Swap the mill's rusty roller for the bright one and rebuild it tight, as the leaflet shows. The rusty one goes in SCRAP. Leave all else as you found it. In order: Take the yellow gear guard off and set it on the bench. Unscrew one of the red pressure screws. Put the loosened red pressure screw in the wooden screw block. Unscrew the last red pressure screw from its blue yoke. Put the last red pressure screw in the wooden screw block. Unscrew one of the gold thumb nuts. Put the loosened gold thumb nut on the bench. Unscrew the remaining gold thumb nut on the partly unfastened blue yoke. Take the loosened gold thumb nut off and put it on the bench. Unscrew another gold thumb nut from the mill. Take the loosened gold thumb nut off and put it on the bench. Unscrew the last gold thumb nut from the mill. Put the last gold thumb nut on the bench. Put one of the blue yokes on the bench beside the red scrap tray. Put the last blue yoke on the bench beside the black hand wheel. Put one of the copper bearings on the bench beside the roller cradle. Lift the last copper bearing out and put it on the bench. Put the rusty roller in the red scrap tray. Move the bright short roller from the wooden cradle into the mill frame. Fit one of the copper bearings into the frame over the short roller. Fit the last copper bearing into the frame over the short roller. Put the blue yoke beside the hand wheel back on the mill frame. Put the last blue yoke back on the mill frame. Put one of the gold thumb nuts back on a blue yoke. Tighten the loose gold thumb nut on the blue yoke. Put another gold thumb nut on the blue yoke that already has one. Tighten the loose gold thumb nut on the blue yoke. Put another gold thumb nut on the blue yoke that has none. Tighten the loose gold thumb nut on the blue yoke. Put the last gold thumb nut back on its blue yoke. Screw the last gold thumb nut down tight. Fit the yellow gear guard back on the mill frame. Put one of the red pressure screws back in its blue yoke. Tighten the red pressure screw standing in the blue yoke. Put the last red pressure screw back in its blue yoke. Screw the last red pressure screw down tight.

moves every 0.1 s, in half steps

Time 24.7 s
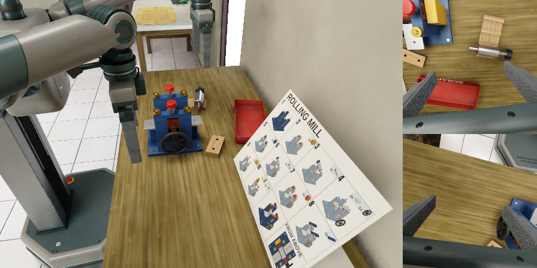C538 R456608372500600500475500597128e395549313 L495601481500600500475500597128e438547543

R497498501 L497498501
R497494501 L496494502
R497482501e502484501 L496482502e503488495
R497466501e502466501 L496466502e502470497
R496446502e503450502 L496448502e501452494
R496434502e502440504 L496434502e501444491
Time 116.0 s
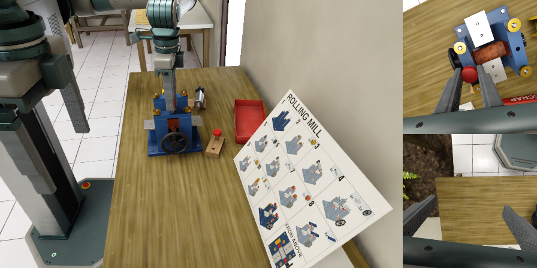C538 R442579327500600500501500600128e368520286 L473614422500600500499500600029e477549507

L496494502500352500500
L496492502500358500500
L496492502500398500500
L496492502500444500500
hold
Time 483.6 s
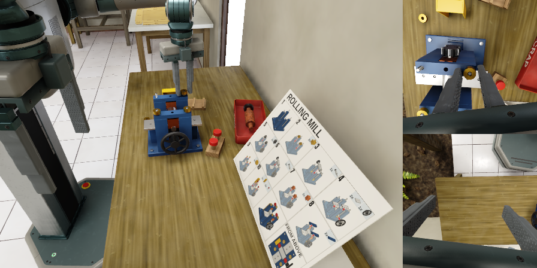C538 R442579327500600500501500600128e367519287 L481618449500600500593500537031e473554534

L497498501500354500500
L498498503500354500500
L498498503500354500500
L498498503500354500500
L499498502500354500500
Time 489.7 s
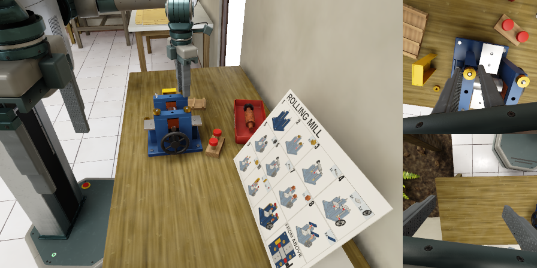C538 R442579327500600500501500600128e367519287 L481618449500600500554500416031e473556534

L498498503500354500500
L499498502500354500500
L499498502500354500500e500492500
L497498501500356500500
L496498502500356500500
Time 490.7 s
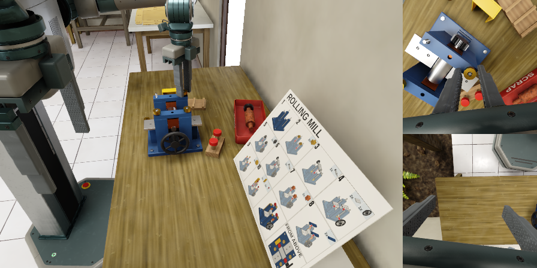C538 R442579327500600500501500600128e367519287 L481618449500600500558500582031e473553534

L496498502500354500500
L498498503500354500500
L498498503500354500500
L499498502500354500500e500492500
L497498501498360499500
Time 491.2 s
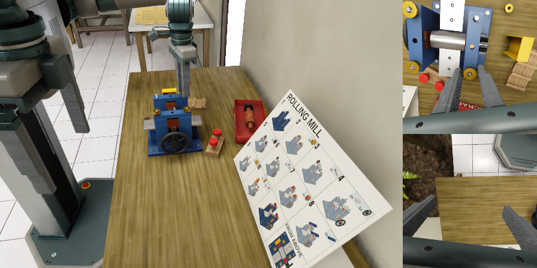C538 R442579327500600500501500600128e367519287 L481618449500600500460499591031e473552534

L497498501498384499500
L496498502500414500500
L499498502500450500500
L499498502
hold
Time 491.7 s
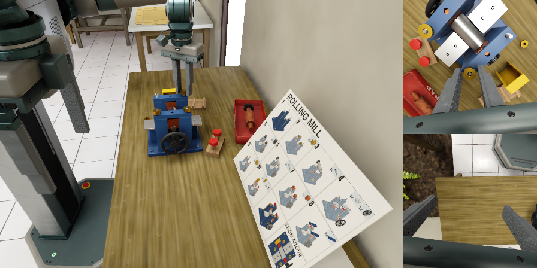C538 R442579327500600500501500600128e367519287 L481618449500600500411500546031e473551534

L496498502500498500487
hold
hold
hold
L499498502500508500494
L499498502500548500500
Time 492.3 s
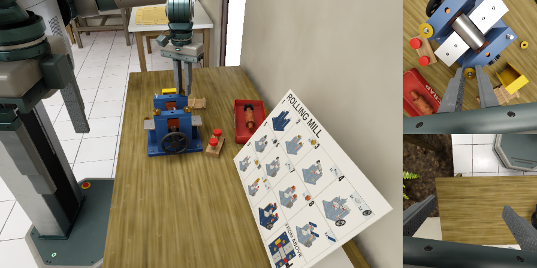C538 R442579327500600500501500600128e367519287 L481618449500600500410500544022e473551534

L499498502500592500500
L499498502500628500500e501506498
L499498502500642500500
L499498502500646500500
L499498502500648500500
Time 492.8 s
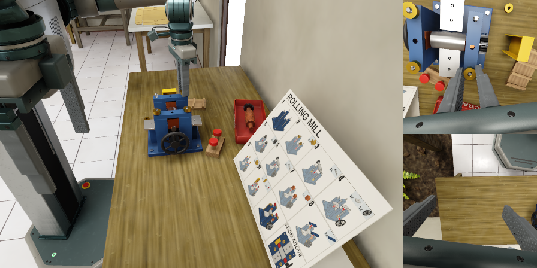C538 R442579327500600500501500600128e367519287 L481618449500600500470500595022e473552534

L499498502500648500500e501508498
L499498502500648500500
L499498502500648500500
L499498502500648500500e500502500
L499498502500648500500
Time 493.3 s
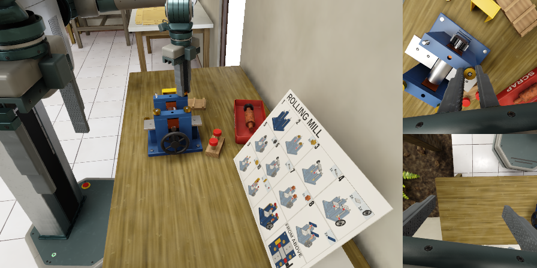C538 R442579327500600500501500600128e367519287 L481618449500600500559500581022e473554534

L499498502500648500500
L497498501500648500500
L497498501500648500500
L497498501500648500500e501506498
L497498501500648500500
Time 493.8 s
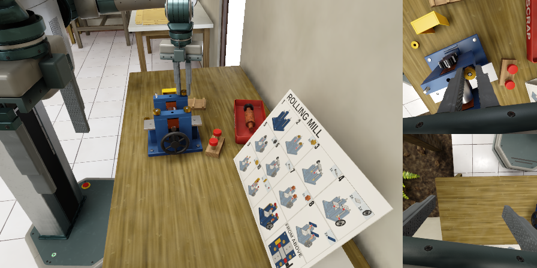C538 R442579327500600500501500600128e367519287 L481618449500600500598500479022e473555534

L497498501500648500500
L499498502500648500500
L499498502500648500500e500504500
L499498502500648500500
L499498502500648500500
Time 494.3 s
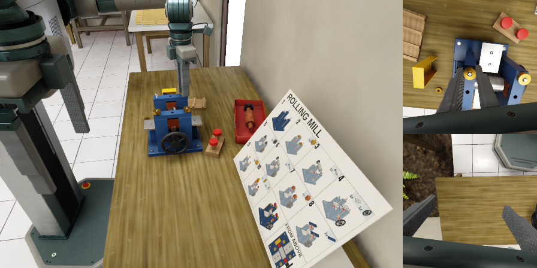C538 R442579327500600500501500600128e367519287 L481618449500600500541500409022e473556534

L497498501500648500500
L497498501500648500500e501502494
L497498501500648500500
L497498501500648500500
L499498502500640500500
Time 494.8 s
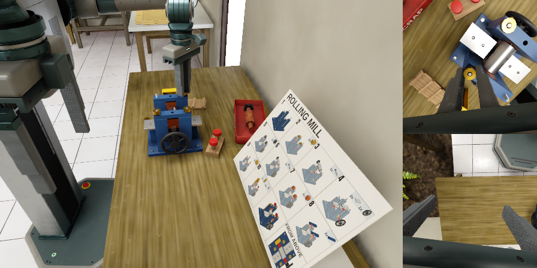C538 R442579327500600500501500600128e367519287 L481618449500600500433500425022e473557534

L499498502500602500500
L499498502500558500500
hold
hold
hold
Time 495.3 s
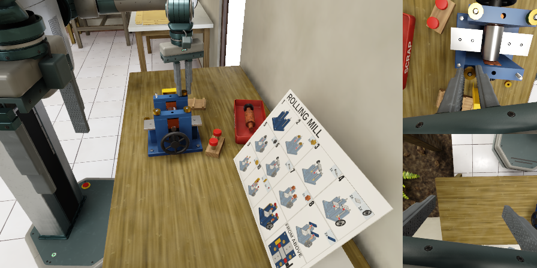C538 R442579327500600500501500600128e367519287 L481618449500600500407500462022e473557534

hold
L497498501500454500510e500494500
L497498501500408500509
L497498501500370500500
L498500503500358500500
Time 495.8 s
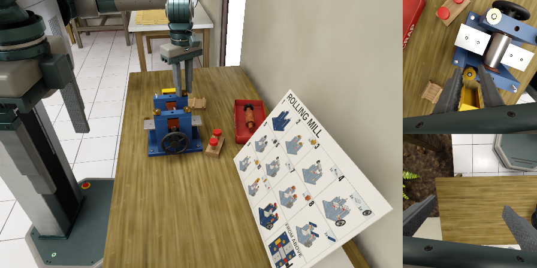C538 R442579327500600500501500600128e367519287 L481618449500600500428500430031e473557534

L498498503500356500500
L498498503500354500500e500496500
L499498502500354500500
L499498502500354500500
L497500501500354500500
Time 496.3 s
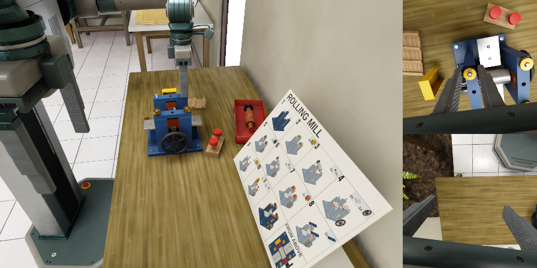C538 R442579327500600500501500600128e367519287 L481618449500600500523500403031e473556534

Re503498502 L496498502500354500500e501492498
L496498502501354498500
L498498503501354498500
L496498502500354500500
L499498502500354500500
